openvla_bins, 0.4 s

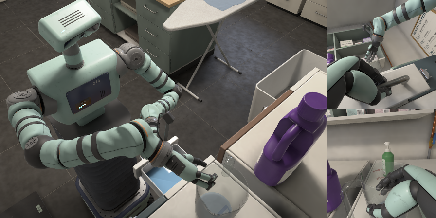R 109 152 662, 72 21 66, 43 60 -67, 29, tips 13 19 104, 18 60 105, 4 61 105. L -46 152 956, -1 92 -38, -27 36 89, 0, tips 13 -34 103, 17 -39 103, 5 -36 101. Camera 1954, 0 -66 -75

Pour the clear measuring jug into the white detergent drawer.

121 109 102 128 128 128 98 128 128 128 128 128 128 128 128 128 154 151 108 138 121 134 0 128 128 128 128 128 129 128 128 128
